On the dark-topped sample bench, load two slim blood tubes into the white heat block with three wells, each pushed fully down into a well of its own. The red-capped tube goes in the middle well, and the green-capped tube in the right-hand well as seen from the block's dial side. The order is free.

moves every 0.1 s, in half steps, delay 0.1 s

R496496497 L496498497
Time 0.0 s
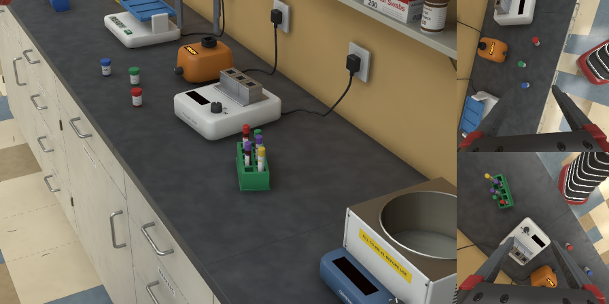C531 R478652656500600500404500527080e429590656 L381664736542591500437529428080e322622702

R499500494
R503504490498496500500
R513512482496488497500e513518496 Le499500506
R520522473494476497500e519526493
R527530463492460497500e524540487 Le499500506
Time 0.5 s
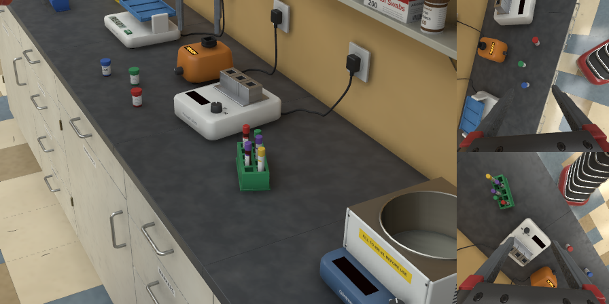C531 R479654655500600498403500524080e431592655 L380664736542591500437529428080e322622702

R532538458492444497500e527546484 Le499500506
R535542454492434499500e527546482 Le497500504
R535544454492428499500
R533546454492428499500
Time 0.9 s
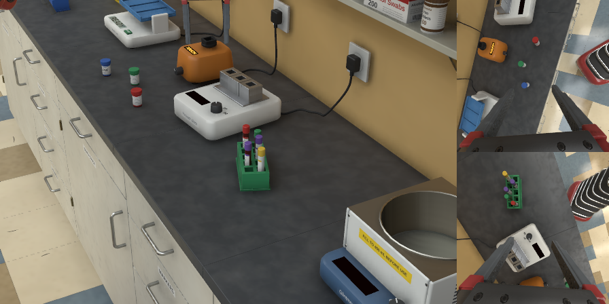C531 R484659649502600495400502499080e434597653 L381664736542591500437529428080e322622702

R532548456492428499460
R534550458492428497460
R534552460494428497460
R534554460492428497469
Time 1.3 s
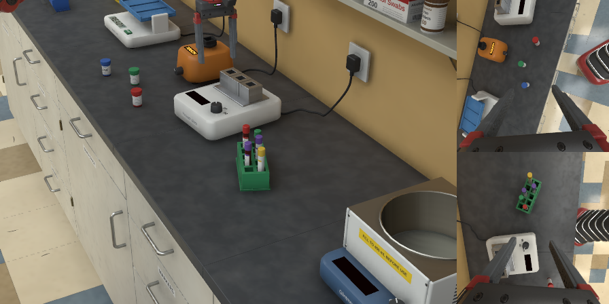C531 R490667642504600491409500459063e438602649 L380664736542591500438529428080e322622702

R534556460492428497500e512548475 Le499500504
R529550464493434495500e510570471
R526542471493444493500e505588462
R519534476495452493500e501588452
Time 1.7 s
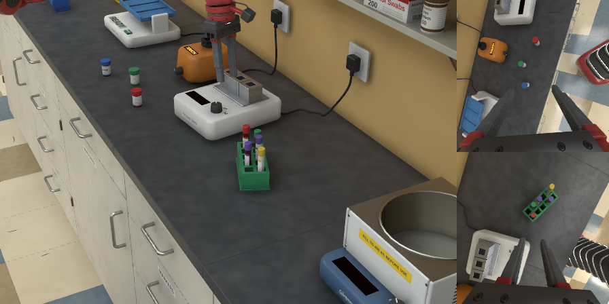C531 R496678635510599490435499424032e440613643 L381664736542591500438529428080e322622702

R517530482495456493500e504582446
R513530482495460491500e504584428
R513530482495460489500e500582413
R506532483495458489500e497576407
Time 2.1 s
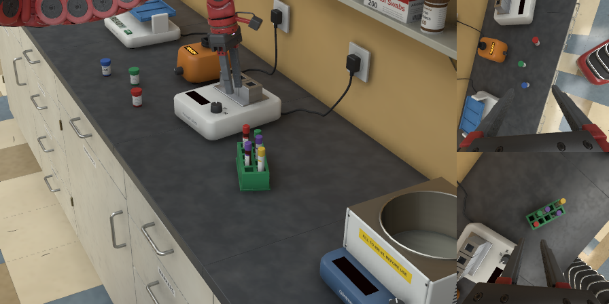C531 R500683632517598490456498410032e440627632 L380664736542591500437529428080e322622702

R505536480496454485500e492570398
R505538478495450479500e488572385
R503542478497452477500e482574382
R499540482499458478500e478570396 Le500500502
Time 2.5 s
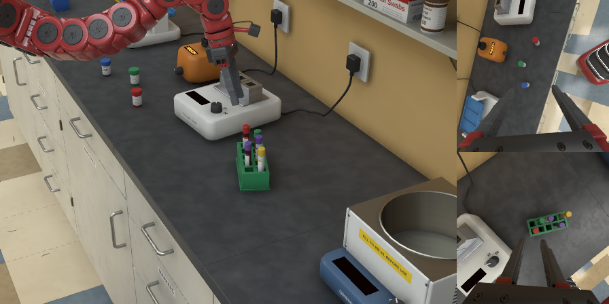C531 R502689629528595491480497402032e438639614 L381664736542591500437529428080e322622703

R498536486503472480500e477562420 Le499500504
R497526490504484482500e480548443
R499516492506492487500e483534463 Le501500504
R499508496e489520478 Le502502502
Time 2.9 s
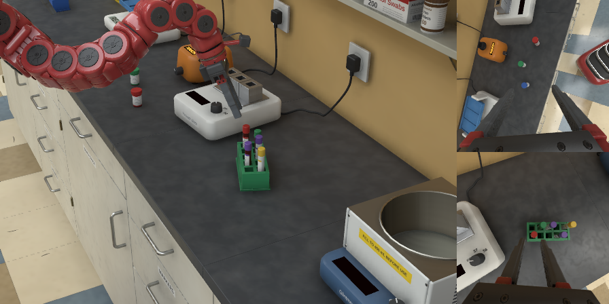C531 R502695627538592496496498400032e435646604 L380664736542591500438529428080e322622703

hold
R499498496502500498500
R498496498
hold
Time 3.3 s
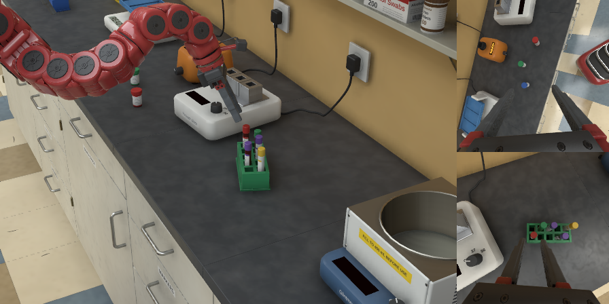C531 R502696627541591499497500400032e434649601 L381664736542591500437529428080e322622703

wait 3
R496496497
R494494497
hold
hold
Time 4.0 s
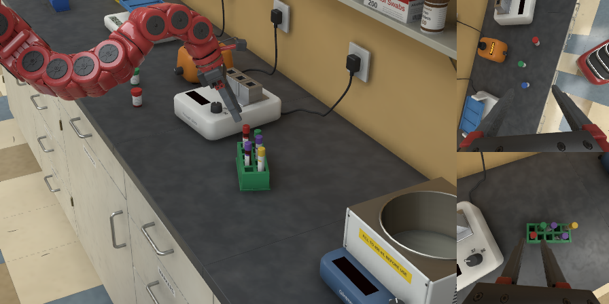C531 R502696626542591499497500400032e434648601 L381664736542591500437529428080e322622703

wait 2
R502502498
R508510497
R516524498
R521536497500500498500
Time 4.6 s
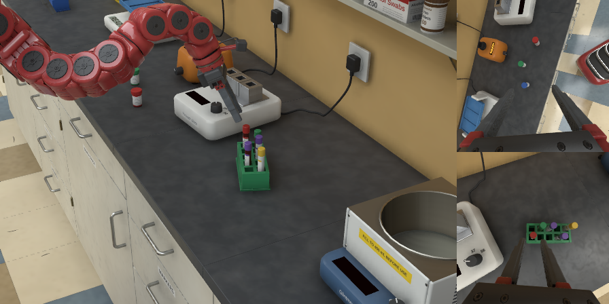C531 R502697626542591499497500400032e434649602 L380664736542591500438529428080e322622703

R521542495
R517544496
R512538498
R508532499
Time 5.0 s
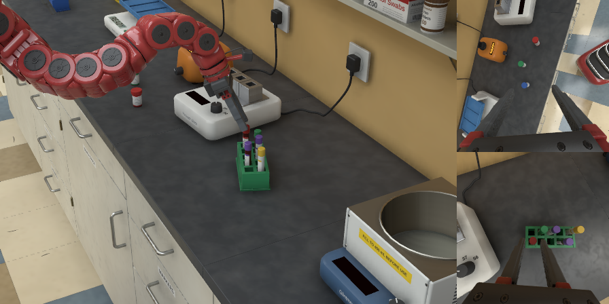C531 R506704626542591499497500400032e434653604 L381664736542591500437529428080e322622703

R504520499
R502512500
R500504498
hold
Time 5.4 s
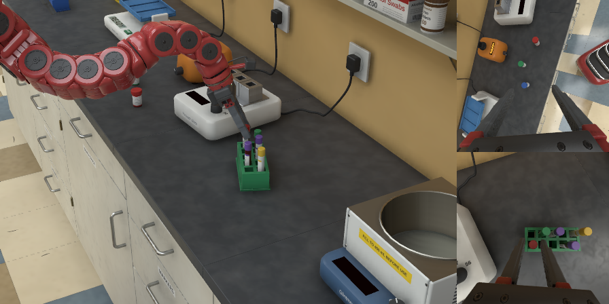C531 R507708626542591499497500400032e434654605 L381664736542591500437529428080e322622703

hold
R496496497500500500478
hold
hold
hold
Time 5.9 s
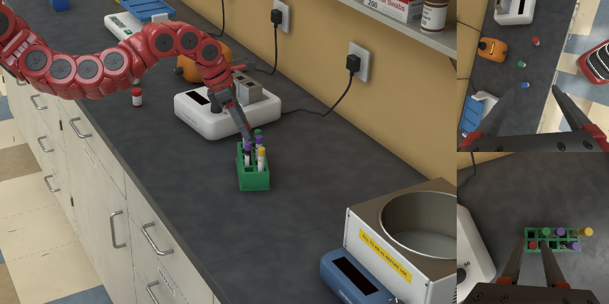C531 R507708626542591499497500400025e434655605 L380664736542591500438529428080e322622703

hold
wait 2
R498498498500500498490
hold
hold
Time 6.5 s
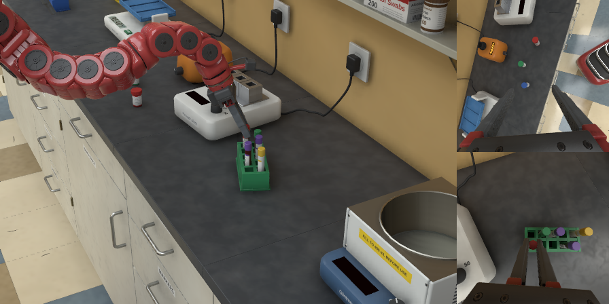C531 R507708626542591499497500400014e434655605 L380664736542591500437529428080e322622703

hold
hold
R498490500
R498478500
R498458500
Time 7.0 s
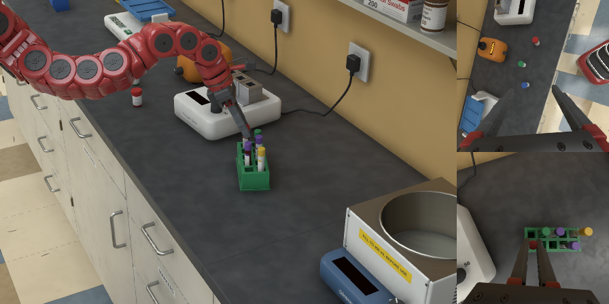C531 R507708626543590499497500400014e434654605 L381664736542591500437529428080e322622703

R496440499
R496420501
R497406506
R499392524500498502500
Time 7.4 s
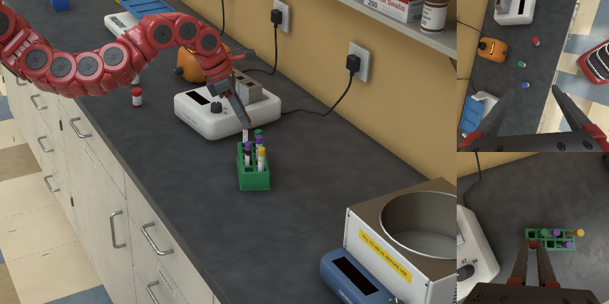C531 R507700626543590499497500400014e435651604 L381664736542591500437529428080e322622703

R497388550500494502500
R497396582500488502500
R495410608500486500500
R492432626500484500500
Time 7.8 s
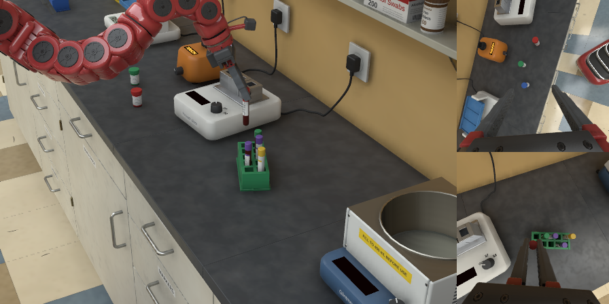C531 R507681635542591501501500400014e440638614 L381664736542591500438529428080e322622703

R491450636500484500500
R492468640500484500500
R494476643500484498500e488470642
R492488640498484498500e476472640
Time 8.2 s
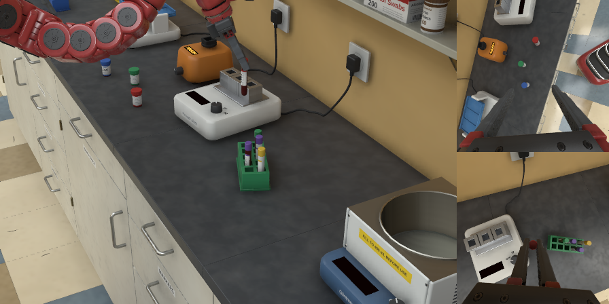C531 R507674657541591505510500401013e440633634 L381664736542591500437529428080e322622702

R492496632498486498500e473474632
R490506618498486498500
R494510604500488498500
R492518584500490498500
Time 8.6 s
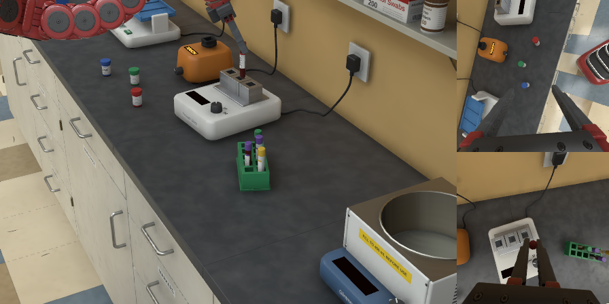C531 R506673676541591507517500402013e438629650 L381664736542591500437529428080e322622702

R495518566500494498500
R495518548500496498500
R497516534
R497512520
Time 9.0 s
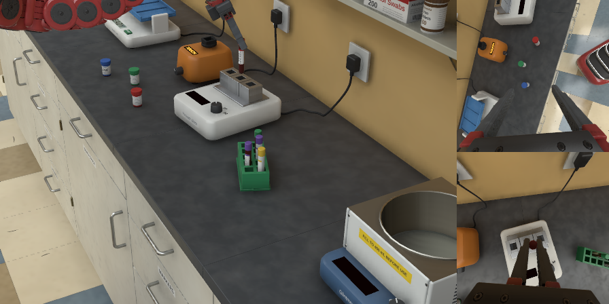C531 R506677689541591509522500402013e436628660 L380664736542591500438529428080e322622702

R499510508
R498504502
hold
hold
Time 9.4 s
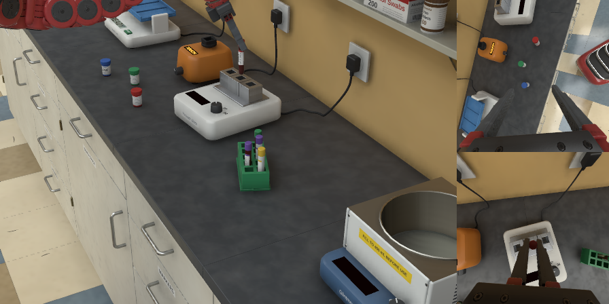C531 R506679692541591509522500403013e435629662 L381664736542591500437529428080e322622702

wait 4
R496498497
hold
hold
R496496497
hold
hold
R496498497
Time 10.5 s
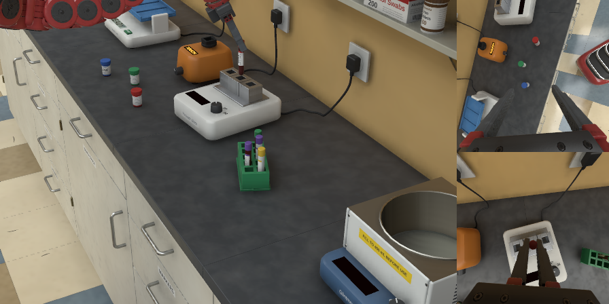C531 R506679692541591509522500403013e435629662 L381664736542591500438529428080e322622702

R494502497
R494506497
R494508499
R496508499
R496510499
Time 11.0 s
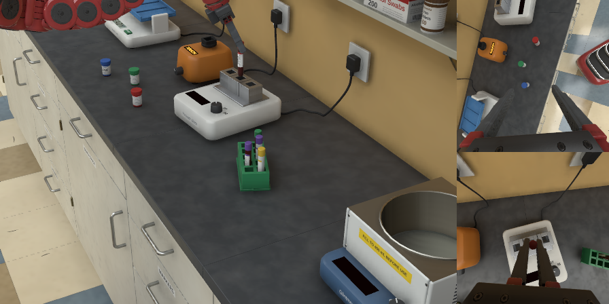C531 R505681692541591509522499403013e435630662 L381664736542591500438529428080e322622702

R496510497
R496510497
R496510497
R496510497
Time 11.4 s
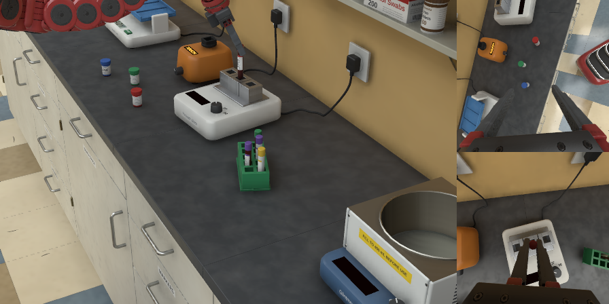C531 R505683692541591509522500403013e435632661 L381664736542591500437529428080e322622702

R496512497
R498512498
R498512498
R498510498
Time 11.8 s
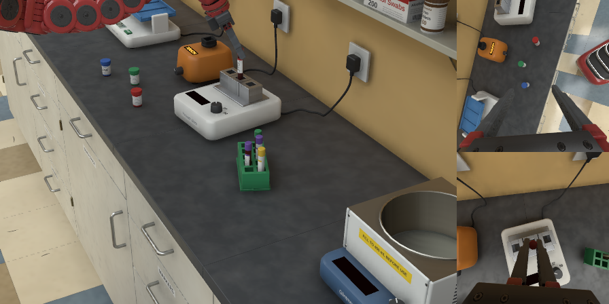C531 R505685692541591509522500403013e435633661 L381664736542591500438529428080e322622702

R496510499
R496510499
R496510499
R498512498
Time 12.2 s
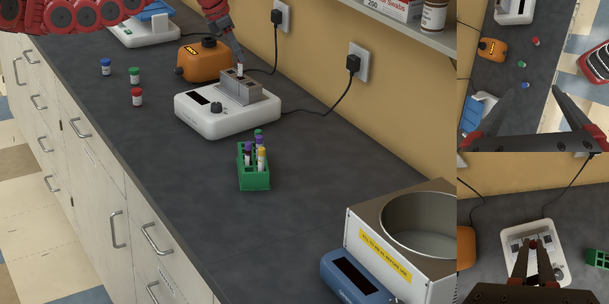C531 R505687692541591509522500403013e435635661 L381664736542591500437529428080e322622702

R498512498
R498512498
R496510499
R496510499
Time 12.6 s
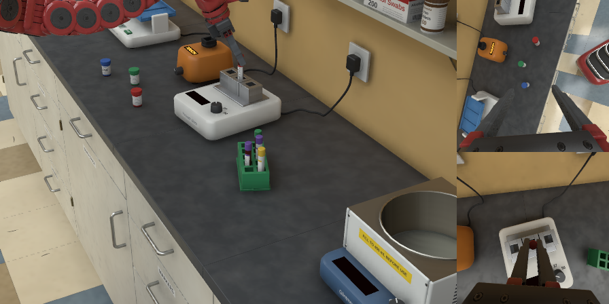C531 R505690692541591509522500403013e435636661 L381664736542591500437529428080e322622702

R496510497
R496510497
R496512497
R496512497
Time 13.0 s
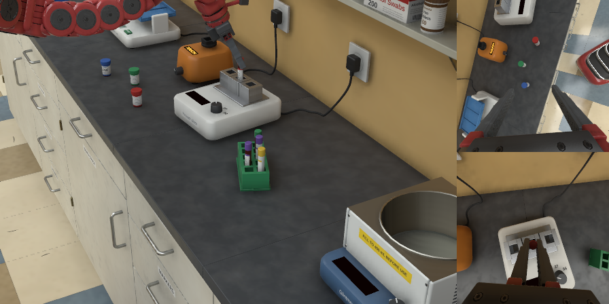C531 R505692692541591509522500403013e434637660 L380664736542591500438529428080e322622702

R498496498
hold
hold
hold
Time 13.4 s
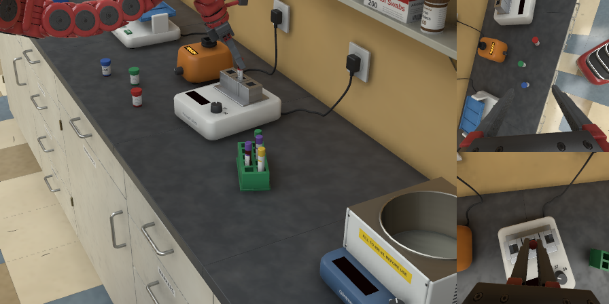C531 R505692692541591509522500403013e434638660 L380664736542591500438529428080e322622702

R496496497
hold
R496496497500500500519
R496496499
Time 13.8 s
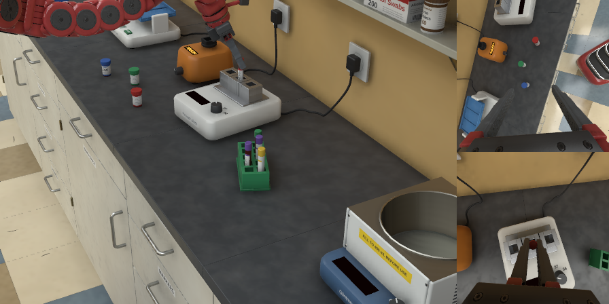C531 R505692692541591509522500403013e434637660 L381664736542591500437529428080e322622702

hold
hold
hold
R494488497
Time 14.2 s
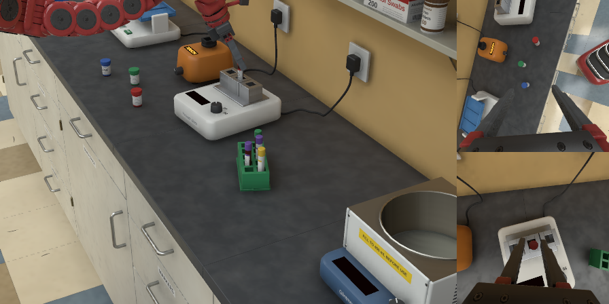C531 R505692692541591509522500403032e434637661 L381664736542591500438529428080e322622702

R491478495
R487464490
R484454482500504500500
R490456458500516500500
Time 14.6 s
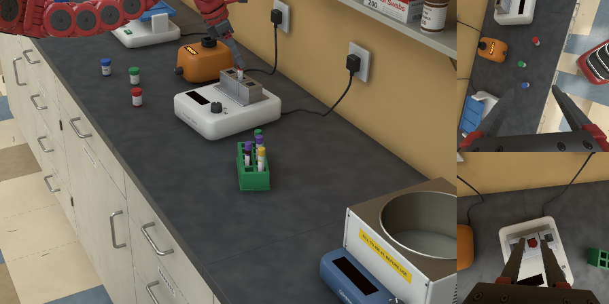C531 R504690691541591509522500403032e434637660 L381664736542591500437529428080e322622702

R495462433500530500500
R503476406500548500500
R508486388500560500500
R513494381500570498500e495482489
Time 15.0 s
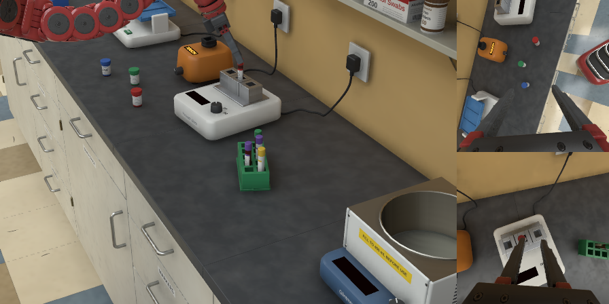C531 R504684680542591502505500400032e435636653 L380664736542591500437529428080e322622702

R513502377500574498500e494474501
R514508375500576500500
R509512376500574500500
R511516376500574500500
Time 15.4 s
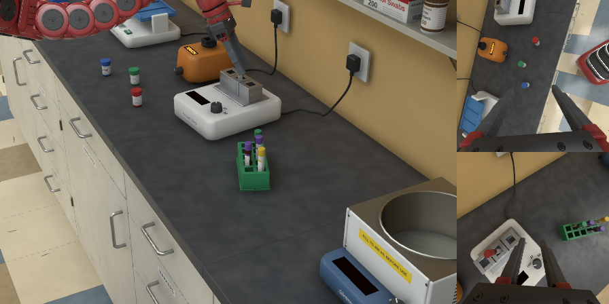C531 R506684663541591487470500405032e434633652 L381664736542591500437529428080e322622702

R511518380498574500500
R510524384498572500500
R509522394498568500500
R505526404498560500500
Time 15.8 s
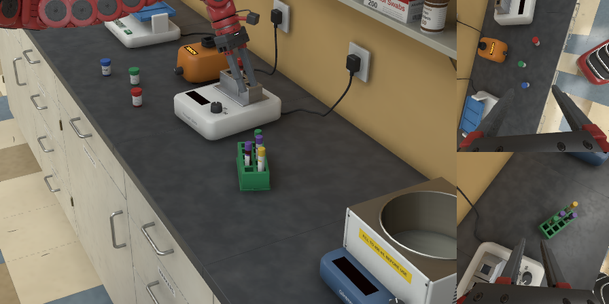C531 R509687644532591472434500425032e439629652 L381664736542591500438529428080e322622702

R506522416500552498500
R506522430500540498500
R504520444500528498500
R502518458500518500500
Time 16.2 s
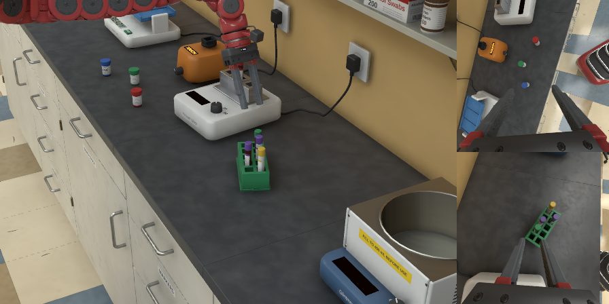C531 R510692629522591463414500450032e446627649 L380664736542591500438529428080e322622702

R500514470
R499508480
R498506486
hold
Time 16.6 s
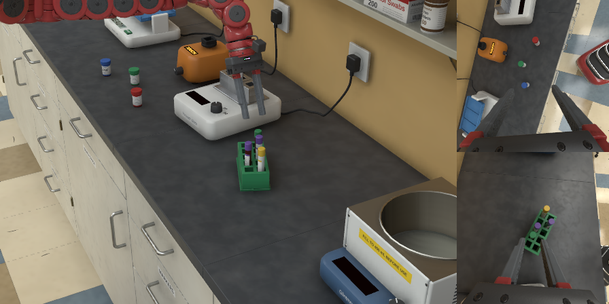C531 R511695624518591462410500457032e449627646 L381664736542591500437529428080e322622702

hold
hold
R496498497
R499502496
R501510492
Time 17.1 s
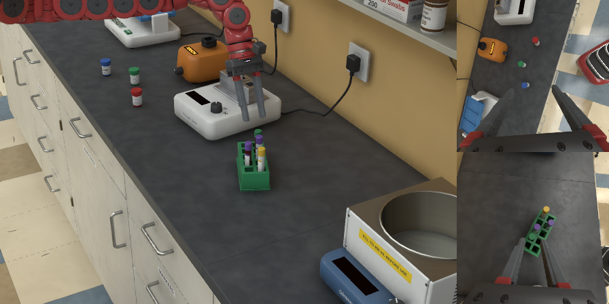C531 R511696623518591462410500457032e449627645 L381664736542591500437529428080e322622702

R504524484
R509536479
R509544479
R506544483
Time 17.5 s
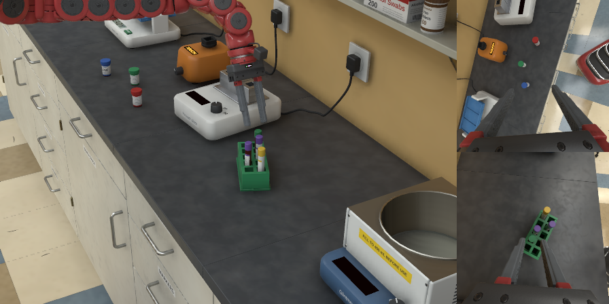C531 R512701621518590462410500457032e451629643 L380664736542591500438529428080e322622702

R504538486
R501528490
R501518492
R499510496
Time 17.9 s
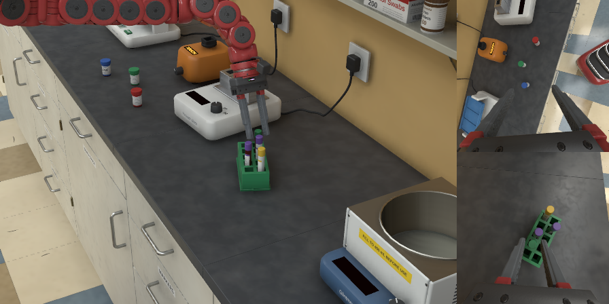C531 R514707619518590461410500457032e453632641 L380664736542591500438529428080e322622702

hold
hold
R496498497500502500500
R496496497500502500477
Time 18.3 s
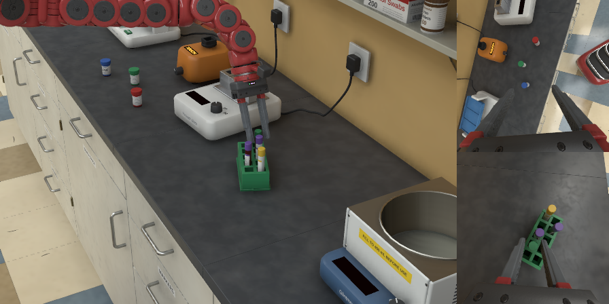C531 R514708618518590462410500457032e453633641 L381664736542591500437529428080e322622702

hold
hold
hold
hold
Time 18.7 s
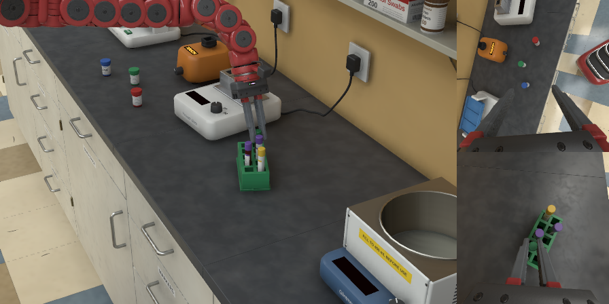C531 R514708618518590461410500457014e453633641 L381664736542591500437529428080e322622702

hold
hold
R496496499500500498490
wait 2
R496496497500500500500
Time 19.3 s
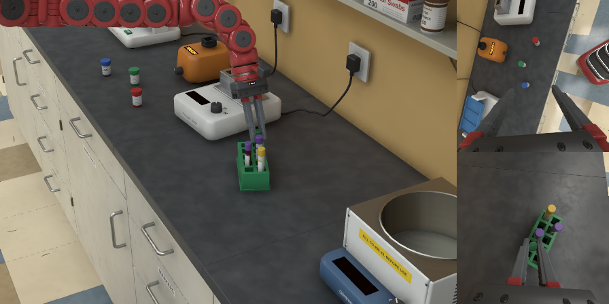C531 R514708618519590462410500457014e453633641 L381664736542591500437529428080e322622702

hold
hold
hold
R496488497
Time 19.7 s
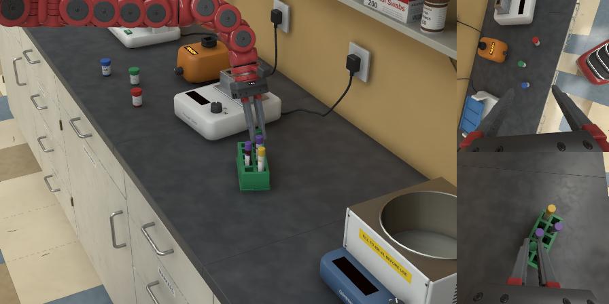C531 R514708618518590461410500457014e453633641 L381664736542591500437529428080e322622702

R496478497
R496458497
R496440499
R496418501
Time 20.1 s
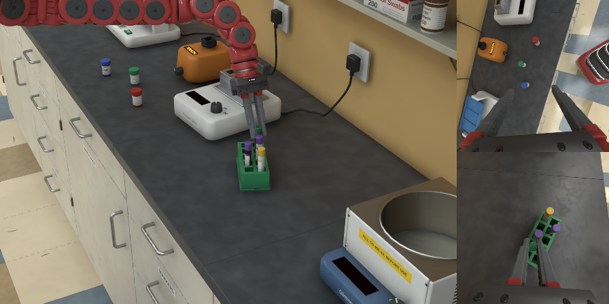C531 R514705618518591462410500457014e453631641 L381664736542591500438529428080e322622702

R495406503500498500500
R496402516500490500500
R496406530500478502500
R496418546500466502500
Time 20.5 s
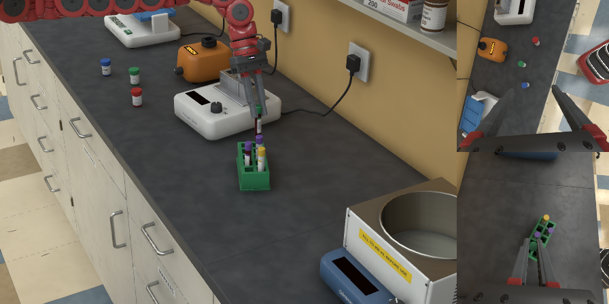C531 R514690620520591463411501454014e451624643 L381664736542591500437529428080e322622702

R496430556498458502500
R495444562498454500500
R497454568500452500500
R496462572500452500500
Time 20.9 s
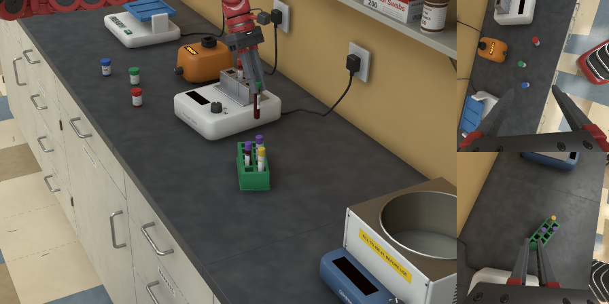C531 R514679629528590468424500435014e446618648 L380664736542591500437529428080e322622702

R495468576500452500500
R495474580500450500500
R495478580500452500500
R495482582500452500500
